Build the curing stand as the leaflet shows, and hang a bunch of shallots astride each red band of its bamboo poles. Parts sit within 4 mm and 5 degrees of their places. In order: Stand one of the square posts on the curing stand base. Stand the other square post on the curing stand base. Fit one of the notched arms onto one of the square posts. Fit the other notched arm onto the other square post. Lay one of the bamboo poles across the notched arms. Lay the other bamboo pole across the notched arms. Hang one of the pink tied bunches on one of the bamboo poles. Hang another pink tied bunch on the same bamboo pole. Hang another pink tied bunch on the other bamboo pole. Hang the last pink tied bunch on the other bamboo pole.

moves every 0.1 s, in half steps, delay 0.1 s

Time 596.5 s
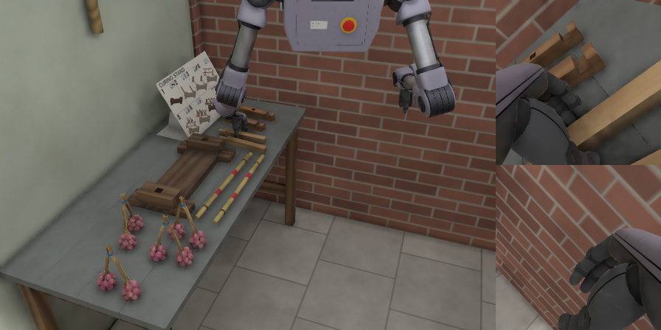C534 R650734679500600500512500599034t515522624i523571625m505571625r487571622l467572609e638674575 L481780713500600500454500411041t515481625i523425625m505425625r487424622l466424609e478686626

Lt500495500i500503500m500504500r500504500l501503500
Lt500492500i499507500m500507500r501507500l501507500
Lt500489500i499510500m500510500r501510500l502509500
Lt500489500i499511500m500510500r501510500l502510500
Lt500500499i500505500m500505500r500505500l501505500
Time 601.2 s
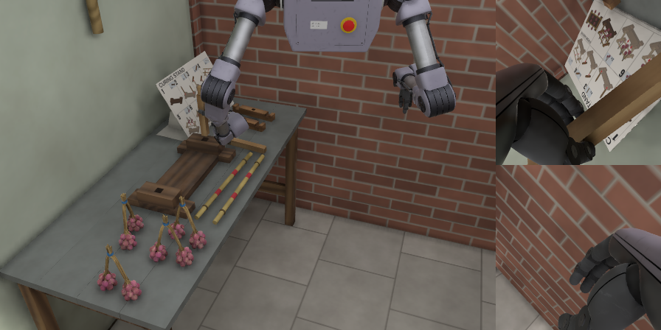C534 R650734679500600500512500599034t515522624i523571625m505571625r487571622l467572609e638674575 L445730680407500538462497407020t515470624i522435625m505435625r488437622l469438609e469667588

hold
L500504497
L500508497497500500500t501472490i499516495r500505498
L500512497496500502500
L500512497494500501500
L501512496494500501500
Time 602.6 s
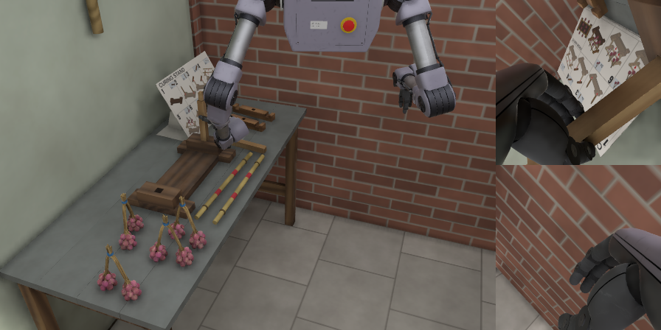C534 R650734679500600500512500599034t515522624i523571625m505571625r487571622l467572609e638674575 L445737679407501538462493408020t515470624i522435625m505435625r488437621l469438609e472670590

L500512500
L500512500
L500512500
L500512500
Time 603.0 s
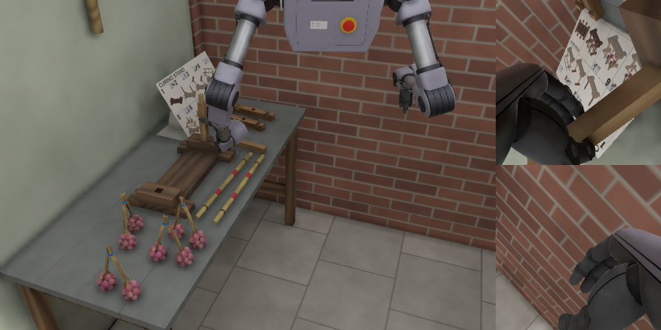C534 R650734679500600500512500599034t515522624i523571625m505571625r487571622l467572609e638674575 L445740679407501538462493408020t515470624i522435625m505435625r488437621l469438609e472671591

L500510500
L498512499
L498512499
L500512500
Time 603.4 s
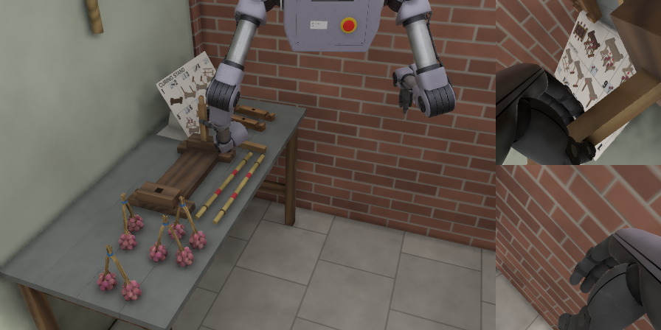C534 R650734679500600500512500599034t515522624i523571625m505571625r487571622l467572609e638674575 L445742679407501538462493408020t515470624i522435625m505435625r488437621l469438609e473673593

L500512500
L500512500
L500512500
L500512500497500500500
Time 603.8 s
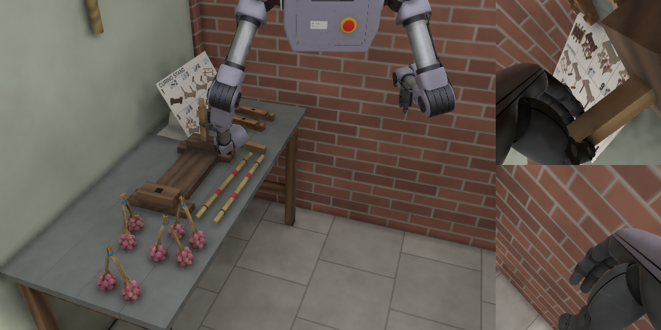C534 R650734679500600500512500599034t515522624i523571625m505571625r487571622l467572609e638674575 L445744679407501538462493408020t515470624i522435625m505435625r488437621l469438609e474674594

L500512500
L498510499
L500508497
hold
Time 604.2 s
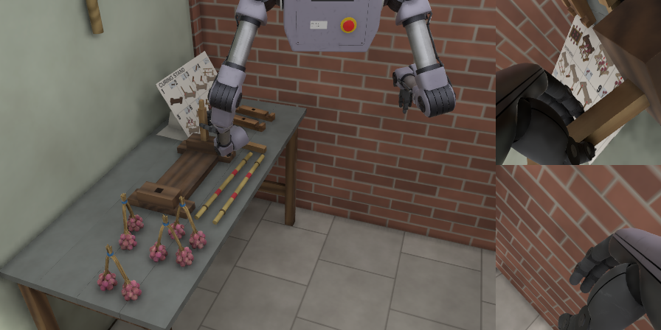C534 R650734679500600500512500599034t515522624i523571625m505571625r487571622l467572609e638674575 L445746679407501538462493408021t514471624i522435625m505435625r488437621l469438609e475675595

L500500500
hold
L500500500500500500500
Lt503472489r500504499l499501500
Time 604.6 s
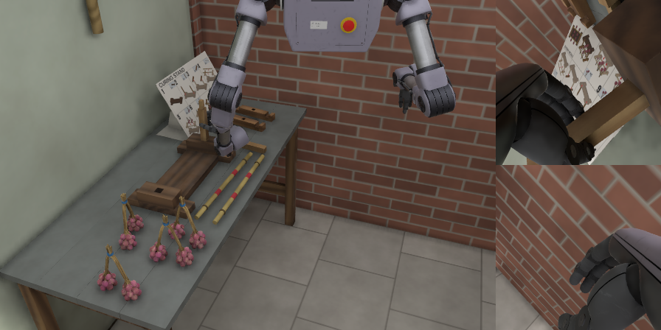C534 R650735679500600500512500599034t515522624i523571625m505571625r487571622l467572609e638674575 L445746679407501538462492408021t514471624i522435625m505435625r488437621l469438609e475675595

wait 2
Lt502481494i499511497m500505498r500503499l499501500
L501502498t500496499i500503499m500501499r500501500
Lt500501500i500499500m500499500r500499500l500499500
hold
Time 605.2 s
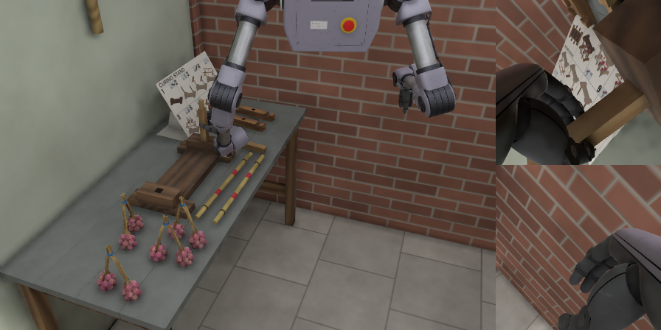C534 R650734679500600500512500599034t515522624i523571625m505571625r487571622l467572609e638674575 L445746679407501538462493408022t514471624i522435625m505435625r488436622l469438609e475675595

Lt500500499i500499500m500499500r500499500l500498500
L504500498i500499500m500499500r500499500l500498500
L525492492t500503500i500497500m500496500r500496500l499496500
L548486485498500496500t501508500i501493500m500493500r499492500l498491500
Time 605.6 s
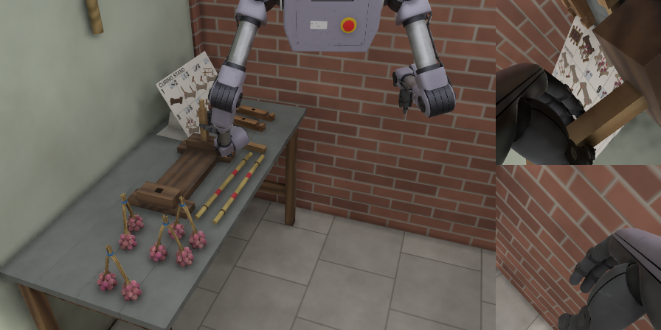C534 R650735679500600500512500599034t515522624i523571625m505571625r487571622l467572609e638674575 L447746678407501538462493408027t514474624i522432626m505433625r488434622l468435609e476675594

L559490489493502484500t501510500i501492500m500491500r499490500l498490500
L552496499486502473500t501506500m500495500l498492500
L541500510484502466500i500498500
L530504514485502464500
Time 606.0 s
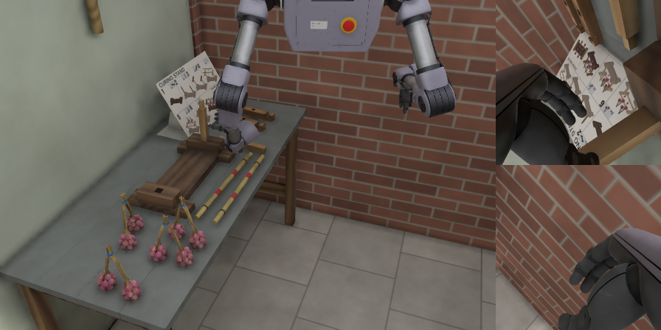C534 R650735679500600500512500599034t515522624i523571625m505571625r487571622l467572609e638674575 L457745677409516538461491408043t515482624i523424626m505425625r487425622l466425609e479672588

L527508514485502464500
L523508516484502466500
L520510517484502466500
L519508518485502464500
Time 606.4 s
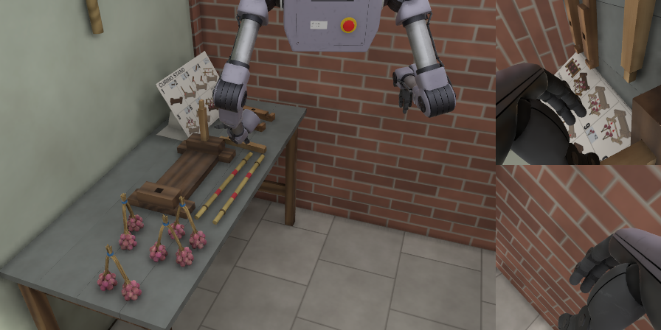C534 R650734679500600500512500599034t515522624i523571625m505571625r487571622l467572609e638674575 L463748680416542535458491410043t515482624i523424626m505425625r487424622l466424609e479670585

L519510518485502464500
L519510518484502466500
L517510517485500467500
L517508517487500469500
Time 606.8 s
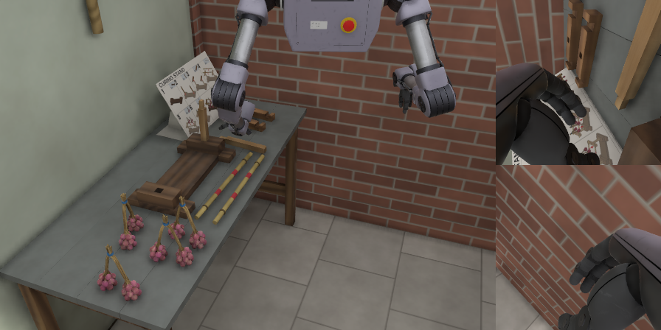C534 R650734679500600500512500599034t515522624i523571625m505571625r487571622l467572609e638674575 L468751684432567529454492411043t515482624i523424626m505425625r487424622l466424609e478669585

L514508514489500473500
L511506512491502477500
L507504511491500482500
L508506509493500484500
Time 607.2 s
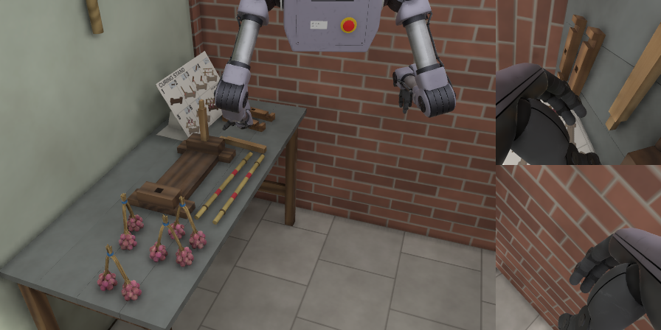C534 R650734679500600500512500599034t515522624i523571625m505571625r487571622l467572609e638674575 L470753686444579525452494412043t515482624i523424626m505425625r487424622l466424609e480671586

L510508510491500482500
L510506510491500482500
L510508510489500478500
L511510512489500475500
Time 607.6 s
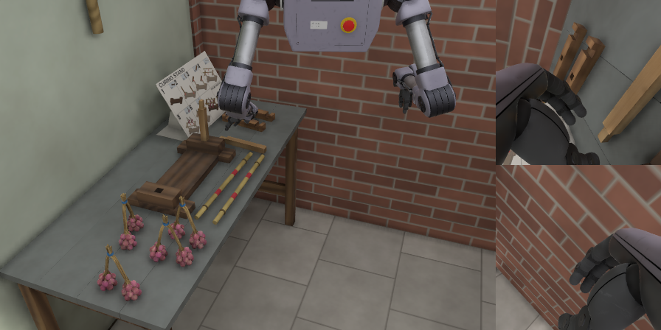C534 R650734679500600500512500599034t515522624i523571625m505571625r487571622l467572609e638674575 L472755688454587520452495413043t515482624i523424626m505425625r487424622l466424609e482673587

L513510516487502471500
L516512518485502467500
L516512518484502466500
L516512518484500466500
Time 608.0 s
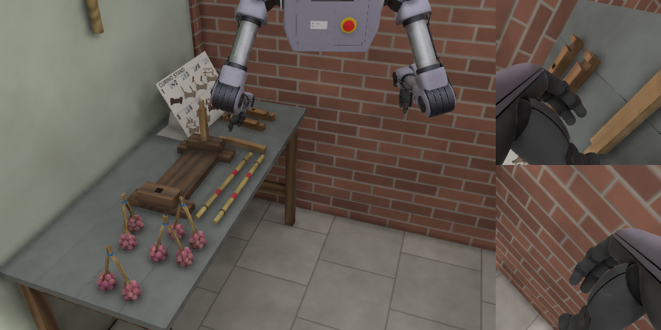C534 R650735679500600500512500599034t515522624i523571625m505571625r487571622l467572609e638674575 L476758691473596512450497414043t515482624i523424626m505425625r487424622l466424609e476674592

L514512517485500467500
L513512516486500470500
L510508510489502478500
L506506508493502484500
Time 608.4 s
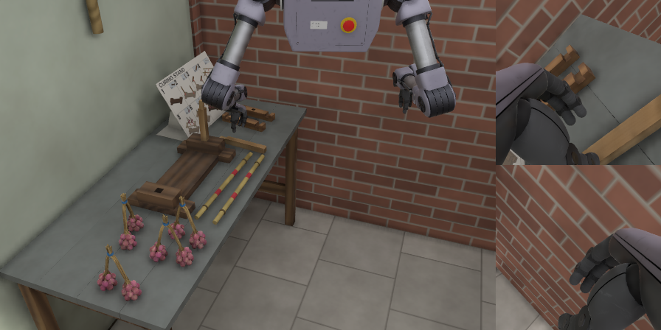C534 R650734679500600500512500599034t515522624i523571625m505571625r487571622l467572609e638674575 L480760695496600502448500414043t515482624i523424626m505425625r487424622l466424609e467675602

L505504504495500491500
L502502501
hold
hold
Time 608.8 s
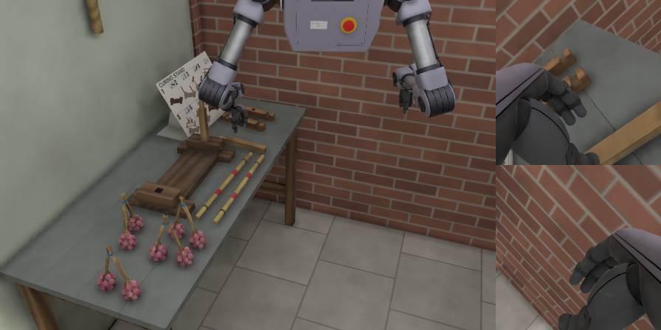C534 R650734679500600500512500599034t515522624i523571625m505571625r487571622l467572609e638674575 L481761695500600500448500414043t515482624i523424626m505425625r487424622l466424609e465675604

hold
hold
L500528500
L500556500501498498500
L503572500
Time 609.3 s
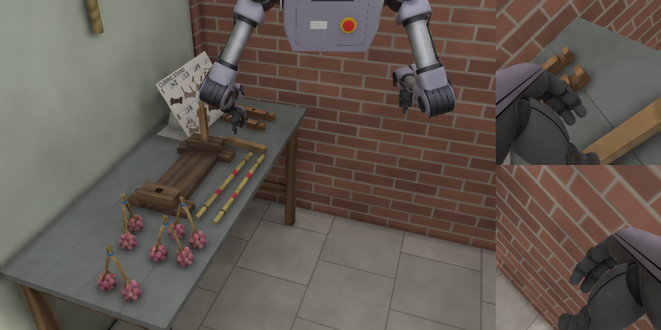C534 R650735679500600500512500599034t515522624i523571625m505571625r487571622l467572609e638674575 L480764695500600500448500414043t515482624i523424626m505425625r487424622l466424609e466675604

L501568498
L501558498
L500544500
L500524500
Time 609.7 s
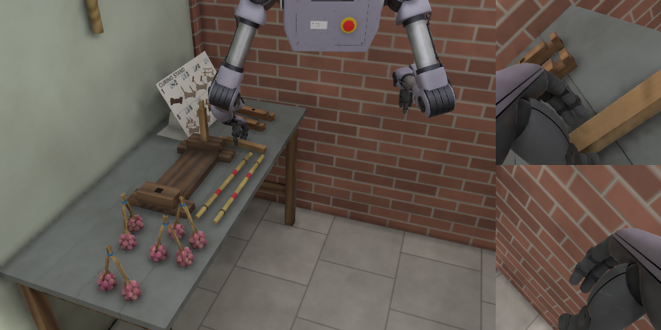C534 R650734679500600500512500599034t515522624i523571625m505571625r487571622l467572609e638674575 L481779695501600500449501414043t515482624i523424626m505425625r487424622l466424609e473681611

hold
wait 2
Lt500498500i500502500m500502500r500502500l500502500
Lt500494500i499506500m500505500r500505500l501505500
Lt500491500i499509500m500508500r501509500l502509500
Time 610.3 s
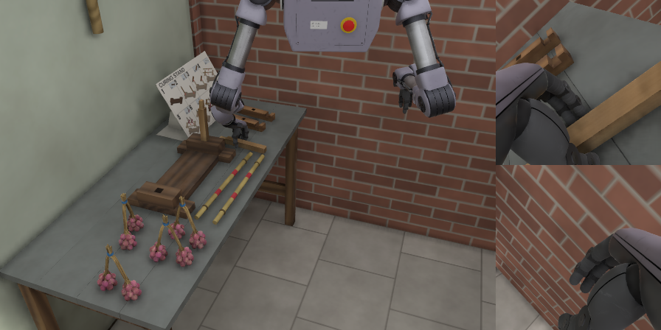C534 R650734679500600500512500599034t515522624i523571625m505571625r487571622l467572609e638674575 L481780695501600500449501414042t515482624i523425626m505425625r487424622l466424609e474682611

Lt500489500i499510500m500510500r501510500l502510500
Lt500490500i499508500m500511500r501511500l502510500
Lt500498500i499506500m500505500r500505500l501505500
L500500500t501495498i500504498m500500499r500501499l501503500
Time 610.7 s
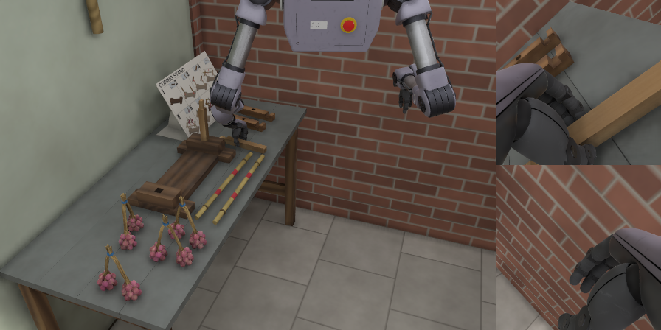C534 R650734679500600500512500599034t515522624i523571625m505571625r487571622l467572609e638674575 L481779695501600500449501414023t515473625i522435626m505435626r488435622l468436609e474682611

Lt502482494i499508497m500502498r500503499
Lt503471489i499513495m500505497r500503499
Lt503471489i499515495m500507497
L500494500i499517494m500508497r500504499l500502500
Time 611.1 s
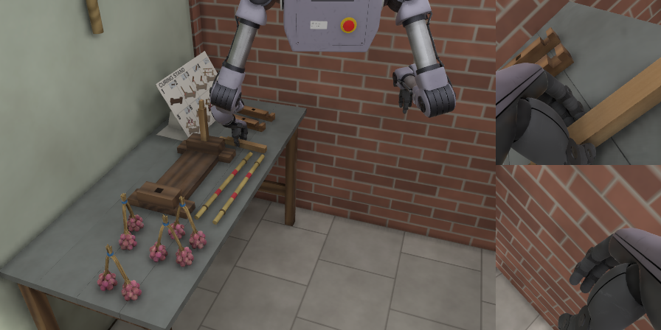C534 R650735679500600500512500599034t515522624i523571625m505571625r487571622l467572609e638674575 L481780695501600500449500414021t515471624i522435625m505436625r488437622l469439609e474682611

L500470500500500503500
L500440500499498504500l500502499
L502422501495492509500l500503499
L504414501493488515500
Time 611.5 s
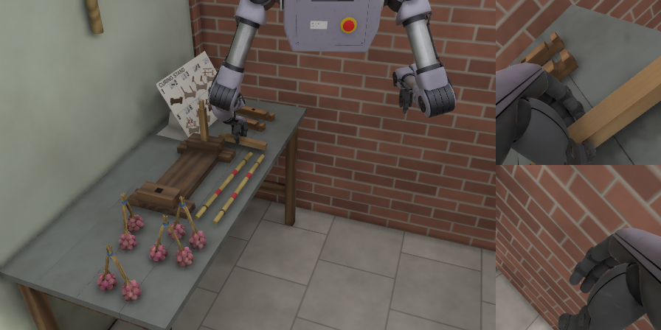C534 R650734679500600500512500599034t515522624i523571625m505571625r487571622l467572609e638674575 L481774695499600500450500414020t515471624i522436625m505436625r488437622l469440609e472680608

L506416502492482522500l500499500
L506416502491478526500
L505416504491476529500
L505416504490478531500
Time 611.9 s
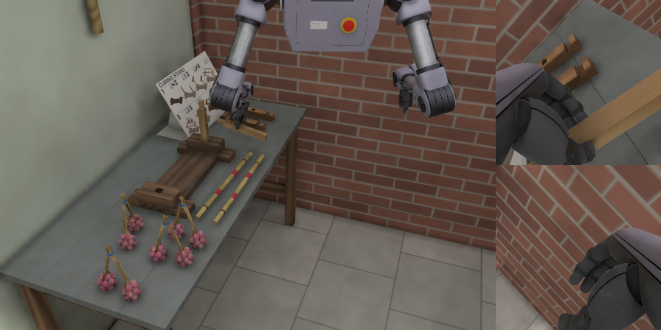C534 R650735678500600500512500599034t515522624i523571625m505571625r487571622l467572609e638674575 L481756695485599494461488409020t515471624i522436625m505436625r488437622l469440609e476678600

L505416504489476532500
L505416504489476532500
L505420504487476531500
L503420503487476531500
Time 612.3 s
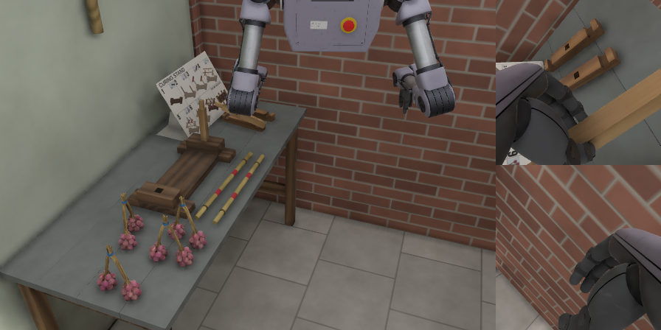C534 R650734679500600500512500599034t515522624i523571625m505571625r487571622l467572609e638674575 L481736695464592482484475405020t515471624i522436625m505436625r488437622l469440609e495684602

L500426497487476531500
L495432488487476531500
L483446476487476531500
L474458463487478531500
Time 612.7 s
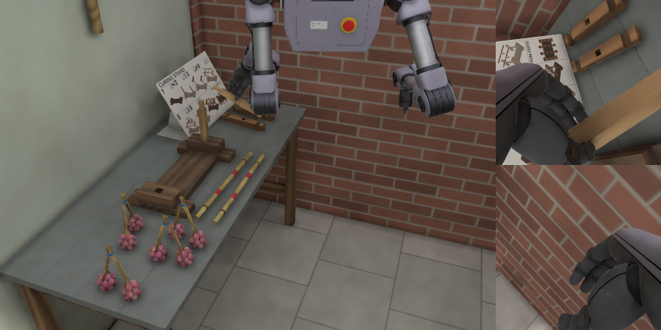C534 R650734679500600500512500599034t515522624i523571625m505571625r487571622l467572609e638674575 L479721693451581467507467406020t515471624i522436625m505436625r488437622l469440609e511687608

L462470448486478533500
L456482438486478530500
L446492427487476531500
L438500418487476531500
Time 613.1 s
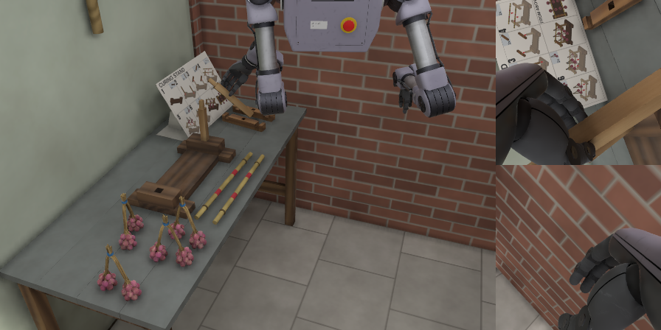C534 R650734679500600500512500599034t515522624i523571625m505571625r487571622l467572609e638674575 L472715683442568454527463411020t515471624i522436625m505436625r488437622l469440609e512686606

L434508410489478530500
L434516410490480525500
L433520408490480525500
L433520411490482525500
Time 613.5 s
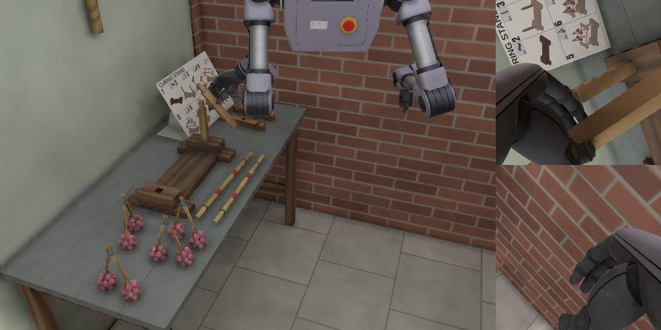C534 R650734678500600500512500599034t515522624i523571625m505571625r487571622l467572609e638674575 L458716662439550439550465421020t515471624i522436625m505436625r488437622l469440609e495679592

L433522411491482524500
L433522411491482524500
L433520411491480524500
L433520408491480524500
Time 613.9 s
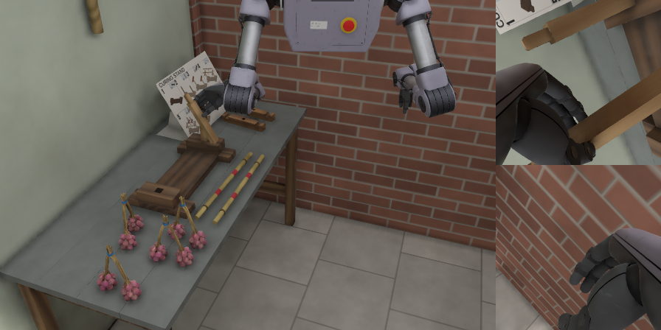C534 R650734678500600500512500599034t515522624i523571625m505571625r487571622l467572609e638674575 L445719646440537429564469430020t515471624i522436625m505436625r488437622l469440609e484672586

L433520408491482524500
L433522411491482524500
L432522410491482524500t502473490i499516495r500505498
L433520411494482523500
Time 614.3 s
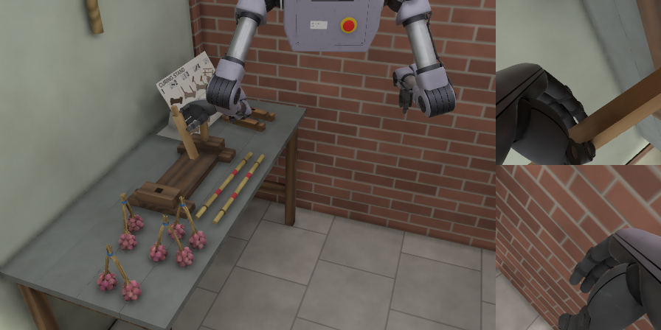C534 R650734679500600500512500599034t515522624i523571625m505571625r487571622l467572609e638674575 L432723626445522419578477441020t515471624i522436625m505436625r488437622l469440609e473664582

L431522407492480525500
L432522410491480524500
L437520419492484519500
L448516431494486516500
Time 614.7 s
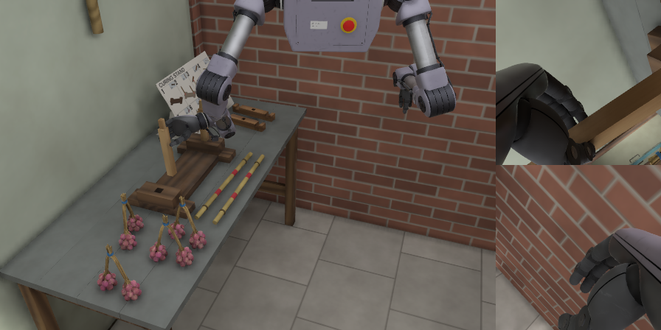C534 R650734679500600500512500599034t515522624i523571625m505571625r487571622l467572609e638674575 L418727607454508411588489454020t515471624i522436626m505436625r488437622l469440609e466661583

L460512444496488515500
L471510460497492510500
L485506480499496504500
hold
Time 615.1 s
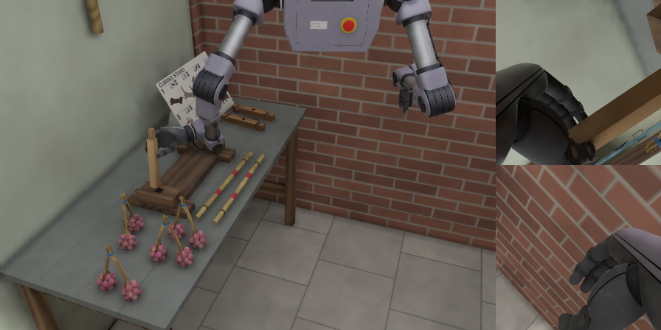C534 R650735679500600500512500599034t515522624i523571625m505571625r487571622l467572609e638674575 L409729595462500408592497462020t515471624i522436626m505436625r488437622l469440609e464661585

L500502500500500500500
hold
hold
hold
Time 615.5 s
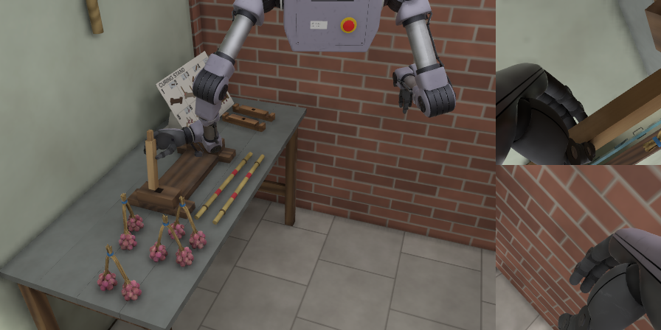C534 R650734679500600500512500599034t515522624i523571625m505571625r487571622l467572609e638674575 L408730594462500407593497462020t515471624i522436626m505436625r488437622l469440609e464662585

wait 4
L503500500505504494500
L506502502513506487500
L507506501513506487500
L504512501510504490500
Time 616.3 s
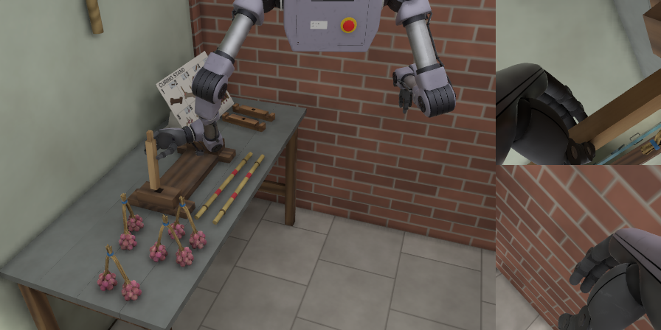C534 R650734679500600500512500599034t515522624i523571625m505571625r487571622l467572609e638674575 L409730594460505408591495460020t515471624i522436626m505436625r488437622l469440609e463659583

L502510501505502494500
hold
hold
hold
